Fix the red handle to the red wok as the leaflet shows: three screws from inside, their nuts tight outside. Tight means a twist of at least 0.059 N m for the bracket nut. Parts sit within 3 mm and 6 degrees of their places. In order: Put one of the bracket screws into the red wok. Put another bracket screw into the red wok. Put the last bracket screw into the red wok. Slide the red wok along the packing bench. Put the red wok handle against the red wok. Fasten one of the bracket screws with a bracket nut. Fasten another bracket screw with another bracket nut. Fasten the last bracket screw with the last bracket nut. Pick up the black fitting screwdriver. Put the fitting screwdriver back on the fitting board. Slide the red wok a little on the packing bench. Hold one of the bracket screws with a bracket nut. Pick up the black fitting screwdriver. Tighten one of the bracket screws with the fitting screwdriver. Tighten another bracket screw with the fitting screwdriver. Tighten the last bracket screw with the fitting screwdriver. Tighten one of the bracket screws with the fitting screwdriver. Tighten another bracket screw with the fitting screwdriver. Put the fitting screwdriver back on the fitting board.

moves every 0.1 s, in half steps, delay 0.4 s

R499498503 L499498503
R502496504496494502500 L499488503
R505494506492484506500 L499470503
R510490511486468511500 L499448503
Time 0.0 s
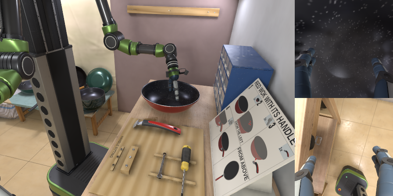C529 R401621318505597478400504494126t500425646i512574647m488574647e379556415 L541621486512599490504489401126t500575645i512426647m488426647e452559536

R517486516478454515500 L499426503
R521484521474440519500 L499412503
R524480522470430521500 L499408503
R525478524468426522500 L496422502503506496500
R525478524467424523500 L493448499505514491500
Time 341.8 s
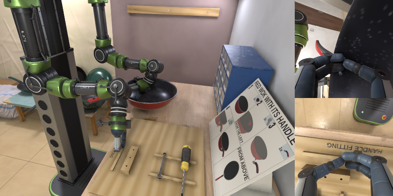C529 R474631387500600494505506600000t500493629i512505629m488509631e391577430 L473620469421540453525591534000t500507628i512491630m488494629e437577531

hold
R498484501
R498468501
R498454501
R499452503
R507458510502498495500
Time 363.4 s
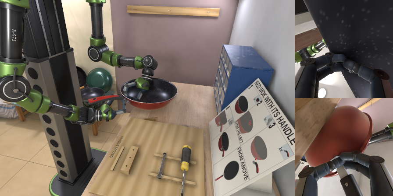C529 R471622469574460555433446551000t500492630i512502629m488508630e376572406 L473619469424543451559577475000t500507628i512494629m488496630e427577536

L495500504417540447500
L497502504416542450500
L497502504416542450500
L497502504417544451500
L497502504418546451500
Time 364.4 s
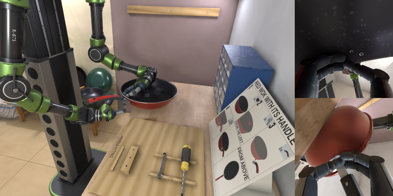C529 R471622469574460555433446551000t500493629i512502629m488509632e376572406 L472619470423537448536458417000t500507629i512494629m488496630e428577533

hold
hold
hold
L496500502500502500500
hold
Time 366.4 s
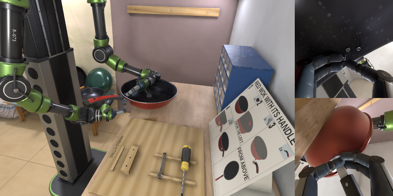C529 R471622470574460555433446551000t500493629i512502629m488509632e376572406 L472619471422536449524442422006t500512629i512489629m488490630e435577532

L504498494599446563500
L506498495599448563500
L506500495602450564500
L507502497603450566500
L507504497601450567500
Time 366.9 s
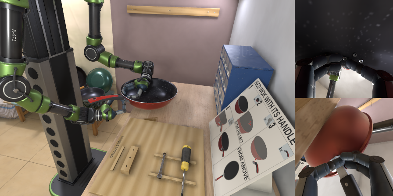C529 R471622470574460555433446551000t500493629i512502629m488509632e376572406 L472618470426540446564517425008t500513630i512488630m488488630e421576535

L505506497599450568500
L504506498591452565500
L501506497582456560500
L499504498558470543500
L500502500535484526500
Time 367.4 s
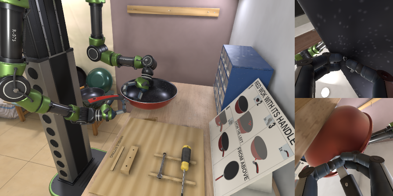C529 R471622470574460555433446551000t500493629i512502629m488509632e376572406 L473619469425542449556581484008t500513630i512488631m488488631e426576536

hold
hold
hold
hold
hold
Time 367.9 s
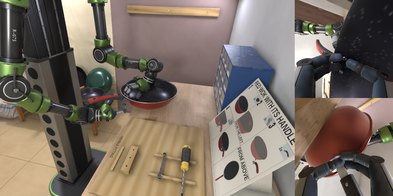C529 R471622470574460555433446551000t500493629i512502629m488509632e376572406 L474620469423540450525591533008t500513630i512488631m488488631e436577532

Rt500506497m500490493 L497500499t500499499i500501500m500501500
L497502499t500496498i500502499m500502499
Lt500495500i500505500m500505500
Li500505500m500505500
Lt500496501i500500501
L498500501499500498500t500500499i500501500m500500499
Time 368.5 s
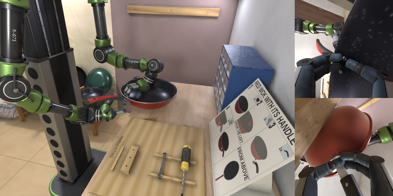C529 R471622470574460555433446551000t500493630i512502629m488509631e376572406 L474620469423539450523591535007t500513629i512489631m488488631e437577531

L498500501493504495500t500498498i500503498m500501499
L496500500485508487500t500495496i500506497m500503498
L496498500474514479500t500494495i500507496m500505497
L496498500464520471500t500494496
L496496500451526464500i500508496
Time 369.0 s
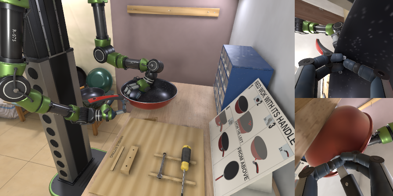C529 R471622470574460555433446551000t500493630i512502629m488508630e376572406 L474620469423539450524591535000t500508629i512490631m488493630e437577531

L496496502441530455500t500495498
L495496503431534449500
L495496503425536445500m500502500
L493496503421538442500
L493498503419538443500
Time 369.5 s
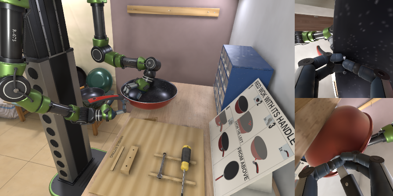C529 R471622470574460555433446551000t500492630i512502629m488508630e376572406 L473620469423541451542590510000t500506627i512490631m488496628e433577533

L493498503418538444500i500510495
Rt500507496m500491496 L493500503417538447500
L495502504417538447500
L495502504417538447500
L495504504417540447500
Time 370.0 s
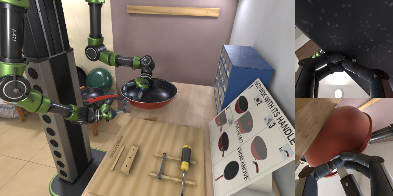C529 R471622470574460555433446551000t500493630i512502629m488508630e376572406 L473619469426543448566559454000t500506627i512490631m488497628e423576537

L495504504415542448500
L497504504416544450500
L497504504418546451500
L497504504424544452500
L499504503433540457500
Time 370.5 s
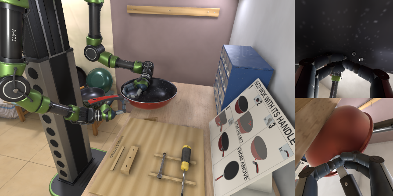C529 R471622469574460555433446551000t500493630i512502629m488508631e376572406 L472618470426540446560504420000t500506628i512491632m488497629e421576535

L498504501443534465500
L500504500456528473500
L499502498472518483500
hold
hold
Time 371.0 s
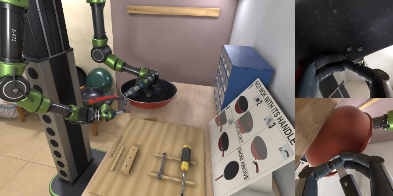C529 R471622469574460555433446551000t500493630i512502629m488508631e376572406 L471619471422537449522440423000t500506628i512490632m488497629e432577532

hold
hold
L498500501500500500500
hold
Li500510494m500502499
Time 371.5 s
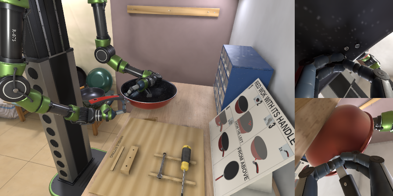C529 R471622469574460555433446551000t500493630i512502629m488508632e376572406 L472619471421536450509427432000t500506628i512491631m488497628e438577531

hold
Lt500495498i500508495
L497500499500500500500t500498499i500504498m500501500
L497502499t500501500i500499500m500499500
Rm500490493 Lt500502500i500498500m500498500
L497502499501498502500t500504500i500496500m500496500
L498498501513492509500t500504500i500496500m500496500
L499496503527482520500i500498500
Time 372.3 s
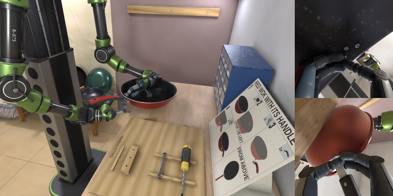C529 R471622469574460555433446551000t500493630i512502629m488508632e376572406 L472619471422537450509427433000t500506628i512491631m488497629e438577531

L501494502550468534500t500502500i500499500m500498500
L501496502572456548500t500502501m500497501
L500496500586446558500i500501499m500496501
L501496497594442561500
L502496495597442562500m500497501
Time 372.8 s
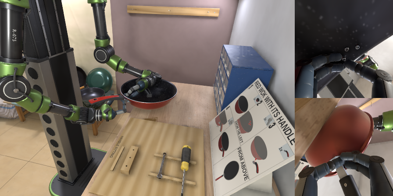C529 R471622470574460555433446551000t500492630i512502629m488508631e376572406 L472619471422536449515431429003t500511628i512487631m488493629e436577531

L502496495597444564500
L504498494598446566500
L504498494600448565500
L505500496600450565500
L506502495601450567500
